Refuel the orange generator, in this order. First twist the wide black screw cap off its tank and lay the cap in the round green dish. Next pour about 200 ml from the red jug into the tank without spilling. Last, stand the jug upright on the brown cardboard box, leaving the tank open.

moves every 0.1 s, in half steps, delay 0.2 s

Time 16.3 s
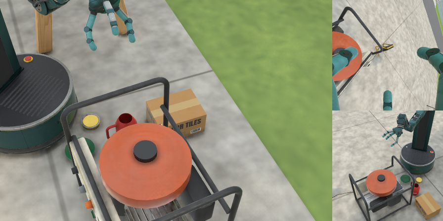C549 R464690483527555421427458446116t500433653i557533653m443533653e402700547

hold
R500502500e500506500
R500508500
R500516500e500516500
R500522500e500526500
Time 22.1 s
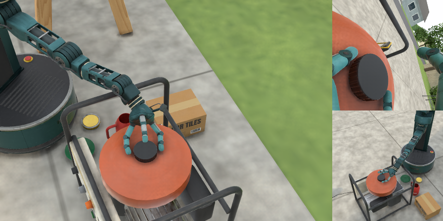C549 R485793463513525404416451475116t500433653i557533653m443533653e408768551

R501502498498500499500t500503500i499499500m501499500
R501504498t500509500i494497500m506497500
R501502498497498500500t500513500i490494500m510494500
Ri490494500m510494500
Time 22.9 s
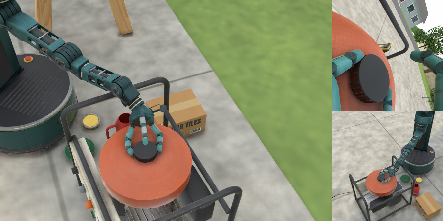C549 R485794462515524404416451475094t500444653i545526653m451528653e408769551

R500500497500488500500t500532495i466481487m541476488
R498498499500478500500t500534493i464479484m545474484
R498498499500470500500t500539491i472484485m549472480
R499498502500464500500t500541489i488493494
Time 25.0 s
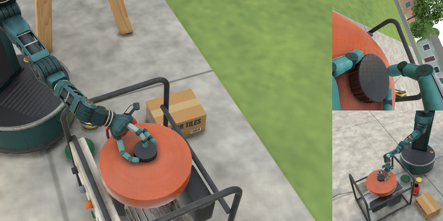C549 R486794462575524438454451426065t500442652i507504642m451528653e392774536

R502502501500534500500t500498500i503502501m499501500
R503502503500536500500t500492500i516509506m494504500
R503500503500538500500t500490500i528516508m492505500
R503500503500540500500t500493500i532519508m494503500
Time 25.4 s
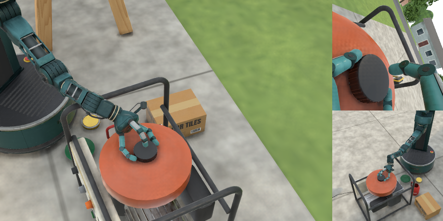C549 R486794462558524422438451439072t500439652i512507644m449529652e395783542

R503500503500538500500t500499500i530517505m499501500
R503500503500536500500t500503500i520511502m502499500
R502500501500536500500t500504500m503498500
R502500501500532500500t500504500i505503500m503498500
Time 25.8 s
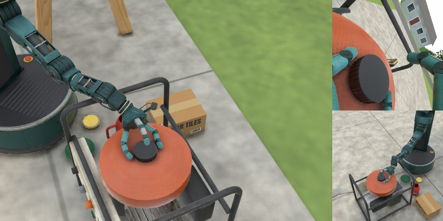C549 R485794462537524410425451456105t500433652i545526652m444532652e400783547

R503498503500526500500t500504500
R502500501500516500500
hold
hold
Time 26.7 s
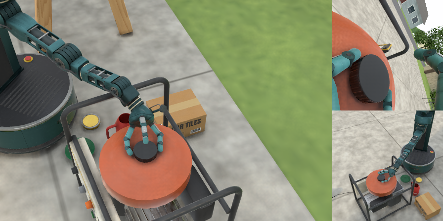C549 R485793462516524404417451474103t500440652i551530652m449530652e408770551

R500500500500498500500t500503500m509495500
R498500499500496500500t500517499i479488496m526485496
R497500497500488500500t500530494i466480487m543475486
R498500499500478500500t500535492i465480485m545474484
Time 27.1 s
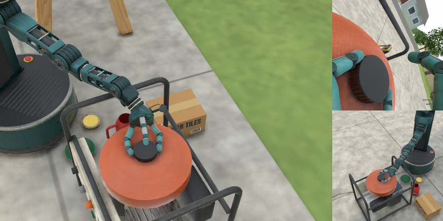C549 R485794462517524405417451473090t500444652i541524652m451528652e407772551

R498500499500472500500t500541489i474485486m548472480
R497500500500468500500t500535492i495497499m543475485
R496500499500464500500t500529495i510506508m536479490
R497498497500462500500t500522497i519511512m528484494
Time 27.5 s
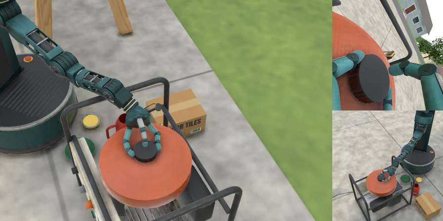C549 R485794462533525409423451459059t500446652i504503638m453527652e401782548

R497498497500462500500t500517498i520512509m522487497
R497500497500462500500t500515499i516509505m519489498
R497500497500462500500t500514499m518489498
R497500497500464500500t500518498i500500499m523487496
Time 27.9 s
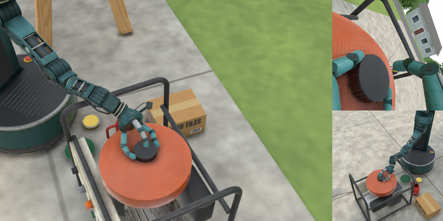C549 R486794462557525421437452439074t500445652i523513649m453527652e395782542

R497500497500468500500t500525496i490494496m531482493
R498500499500474500500t500529494i484491493m536479490
R498498499500484500500t500530495
Rt500528495i495497498m534480491
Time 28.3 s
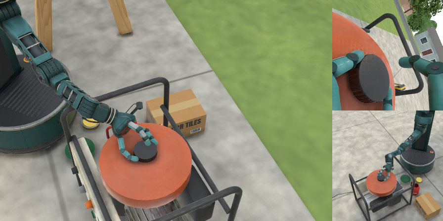C549 R486794462575524438454452426074t500445652i523513648m453527652e392772535

Rt500525496i504502502m531482493
Rt500522497i508505504m527484494
Rt500520497i509505504m525485495
Rt500519498i507504503m523486496
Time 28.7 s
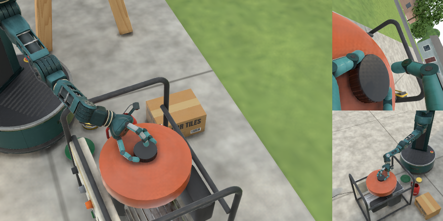C549 R486794462577524441457452424068t500445652i516509646m453527652e392769534

Rm524486496
Rt500521497i500500499m525485495
R498498499t500523497i496498498m528483494
Rt500524497i495497498m529482494
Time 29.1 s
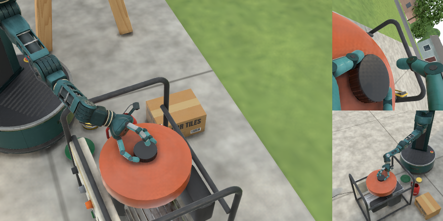C549 R486794462577524441457452424075t500445652i524514649m453527652e392769534

hold
hold
Rt500512499i501500500m515491498
R500498500500502500500t500501500m500500501
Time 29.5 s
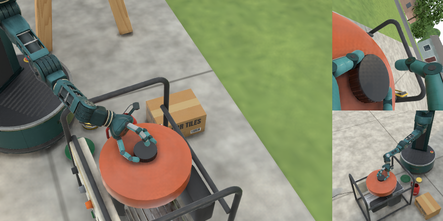C549 R486794462577524441457452424071t500445652i520511647m453527652e392768534

R500498500500512500500t500499500i503501500m499500500
R502498501499522502500t500499500i503502500m499501500
R502500501499530502500t500499500m499501499
R502502501498534499500t500499500i503502501m498501500
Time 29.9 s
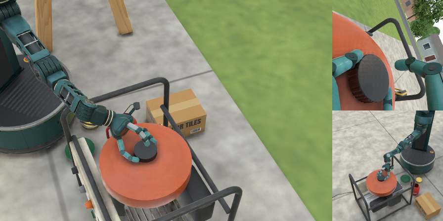C549 R485793462573525437453452426075t500442652i521512647m452528653e393776537

R503502503498536499500t500493500i514508503m493504500
R503502503500538500500t500491500i522513504m491505500
R503500503500540500500i526515504m495503500
R503500503500538500500t500499500m499500500
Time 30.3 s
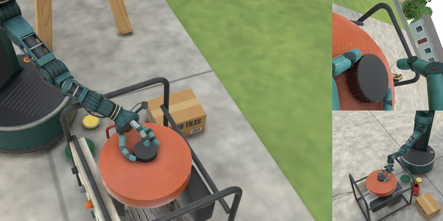C549 R485793462558524422438451438082t500439652i525515648m449529653e395783542

R503500503500536500500t500504500i511506501m503498500
R503500503500536500500t500506500
R503500503500532500500t500505500
R503498503500526500500
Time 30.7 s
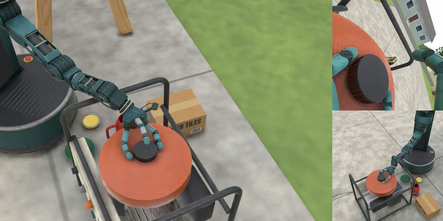C549 R485793462531524408422451461108t500435652i551529652m446531653e404779549

R502500501500516500500
hold
hold
hold
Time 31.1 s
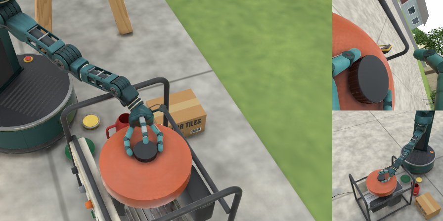C549 R485793462516524404417451474105t500439652i552530653m447531653e408769551

hold
Rt500502500i498499500m502499500
R500500500500498500500t500507500i493496500m507496500
Rt500511500i490494500m510494500
R499500502500498500500t500510500i491495500m510494500
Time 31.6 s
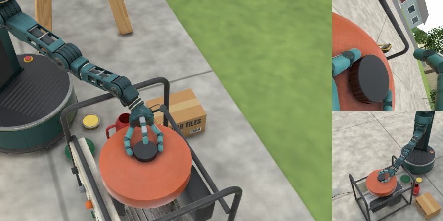C549 R485793462516524404417451474101t500441652i550529653m449530652e408770551

Rt500496500i496498500m499501500
R498498499500496500500t500502500i494496499m507496500
R498498499500488500500t500517498i478487494m525486496
R498502499500478500500t500533494i463479486m541476488
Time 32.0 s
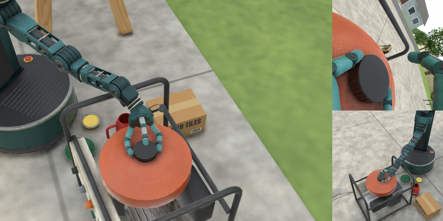C549 R485793462517524404417451473093t500443652i542524653m450529653e407772551

R498500499500472500500t500537492i464479483m544474484
R498498499500468500500t500540489i475485486m547473481
R496498499500464500500t500535492i495497499m542476485
R496498499500462500500t500528495i510506509m535479490
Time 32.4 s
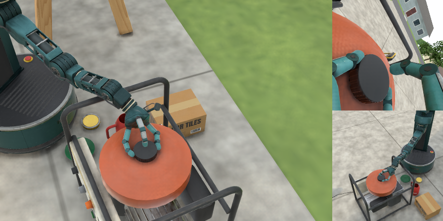C549 R485794462536525410424451457059t500445652i504502637m453527652e401782548

R497498497500462500500t500522497i518511512m528483494
R497498497500462500500t500517499i519511510m522487497
R497498497500464500500t500513500i515509506m518489498
R497498497500466500500t500513499m517490498
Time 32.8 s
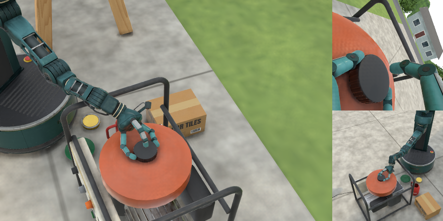C549 R486793462557524421437451439068t500445652i514508646m453527652e396783544

R497500497500468500500t500517498i500500499m521487496
R497500497500472500500t500524497i491495496m528483494
R498498499500484500500t500527496i487492494m532480492
Rm532481492
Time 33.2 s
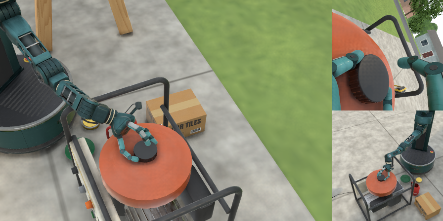C549 R486793462575524438454451426076t500445652i524514650m452527653e393776537

Rt500525497i496498499m530481493
Rt500523497i503502502m528483494
Rt500516498m520487497
Rt500505500i501500500m507496500
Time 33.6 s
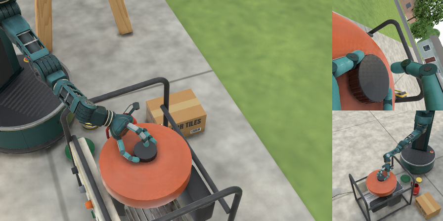C549 R486793462577524441457451424067t500445652i514508646m453527653e392769534

R498498499500504500500t500499500i498499498m499500500
R500500500500512500500t500499500i498499498
R502500501500522500500t500499500i500500499m499501500
R502502501500530500500t500499500i502501500m498501500
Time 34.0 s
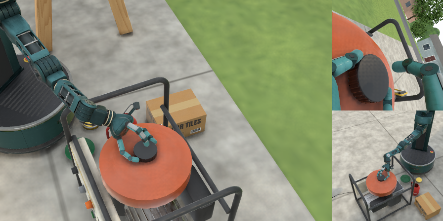C549 R486793462576524439455451425071t500442652i515509645m451528653e392770534

R502502501500534500500t500496500i508505502m495503500
R503502503500536500500t500490500i521512506m491505500
R503500503500538500500i527516507m494504500
R503500503498538499500t500496500i528516505m497501500
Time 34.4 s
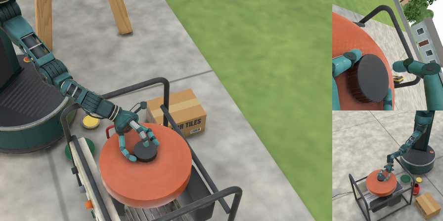C549 R485793462558525422438452439083t500438652i522513647m447531653e396782542

R503500503498538499500t500502500i520512502m502499500
R503502503500536500500t500504500i512507500m503498499
R503500503500534500500t500505500m503498500
R503500503500532500500t500505500
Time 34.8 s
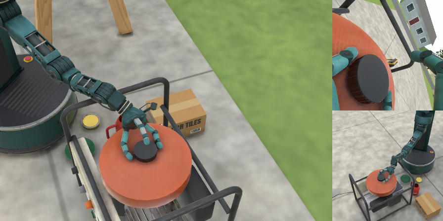C549 R485793462534524409423452459107t500435652i550529652m445532653e402781548

R503498503500528500500
R500498503500516500500
hold
hold
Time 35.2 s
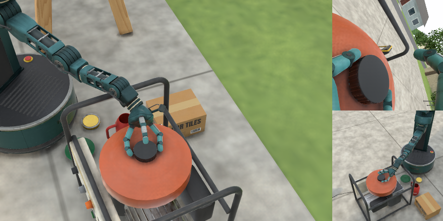C549 R485793462516523404416452474105t500439652i552530652m447531653e408771551

hold
R500500500
hold
Rt500505500i495497500m504497500
Rt500510500i490494500m509495500
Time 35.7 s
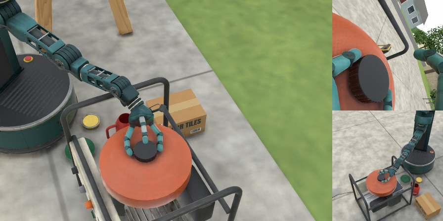C549 R485793462516524404416452474104t500439652i552530652m447531653e408771551

R500500500500498500500t500510500i489494500m510494500
Rt500497500i495497500m499500500
R498498499500498500500t500497500m501500500
Rt500511499i485491497m517490498
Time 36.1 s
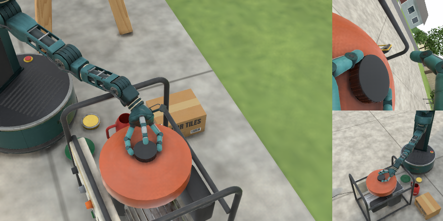C549 R485793462516524404417452474093t500444652i544525652m451528653e407771551

R498500499500494500500t500528496i468482490m536479491
R498500499500484500500t500538492i459476482m546474483
R498500499500474500500i471483486
R498498499500468500500t500538491i487492494
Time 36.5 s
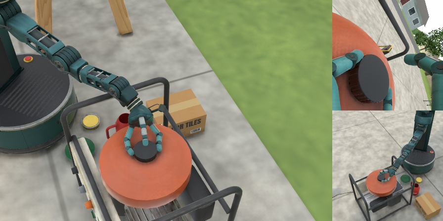C549 R485793462519524405417452472080t500444652i530517650m453527652e406774551

R498498499500464500500t500532494i505503506m537478489
R497498497500462500500t500525496i515509511m529483493
R496498499500462500500t500519498i519511510m523487496
R497498497499462502500t500515499i517510507m518490498
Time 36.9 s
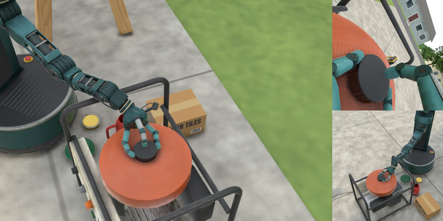C549 R485793462543525413427452451060t500445652i506503641m454527652e399783546

R497500497499464502500t500513499i513507504m515491498
R497500497500466500500t500515499i505503501m518490498
R497500497500468500500t500520498i496498498m524486496
R497500497500470500500t500524496i489493495m530483493
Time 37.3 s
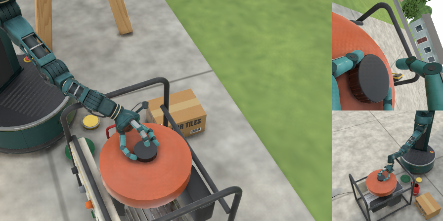C549 R486793462562524426442451435075t500444652i524514650m453527652e395782541

R497498497500478500500t500526496i488493495m532482492
Ri493496497m531482493
Rt500524497i499500500m529483494
Rt500522497i504502502m526485495
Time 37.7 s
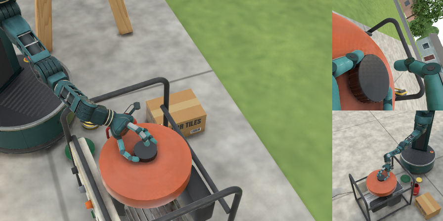C549 R486793462577524441457452424068t500444652i515509646m454527652e392770534

Rt500520498i506504503m524486496
Rt500510499i502501501m512493499
Rt500501500i497498498m501500500
R500500500500506500500t500499500i497498498m499500500
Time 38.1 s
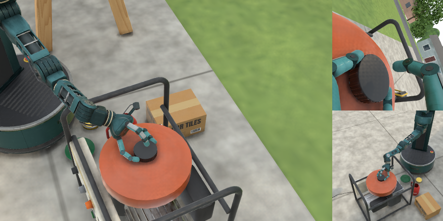C549 R486793462577524441457452424070t500444652i517510647m453527652e392770534

R502500501500516500500t500499500m499501500
R502502501499526502500t500499500i501501500m499501500
R503502503499532502500t500499500i502501500m498501500
R503502503500536500500t500493500i515509504m493504500
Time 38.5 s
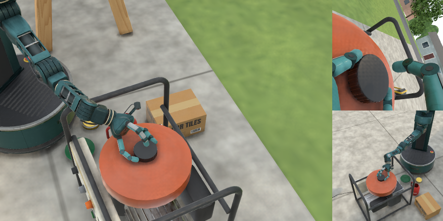C549 R486793462572524435451452428072t500441652i516509646m452528652e393778538

R503500503500538500500t500490500i524514506m489506500
R502500504500538500500t500492500i529517506m493504500
R503500503500538500500t500499500i524514503m499501500
R503500503500538500500t500504500i515509501m503498500
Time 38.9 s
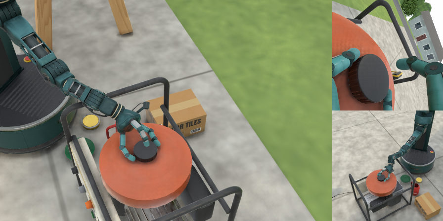C549 R485793462552524418433451444096t500433652i532518651m444532653e398783545

R503500503500536500500t500505500m505497500
R503500503498534499500t500505500i504502500
R503500500500530500500t500504500
R503498503500520500500
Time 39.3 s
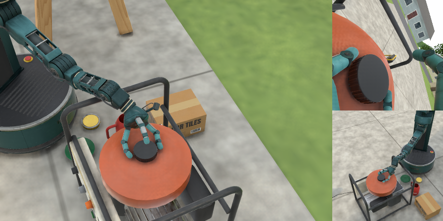C549 R485793462527524407421451464107t500436652i551529653m446531653e405777550

R500498503
R499502502500502500500
R498502499
hold
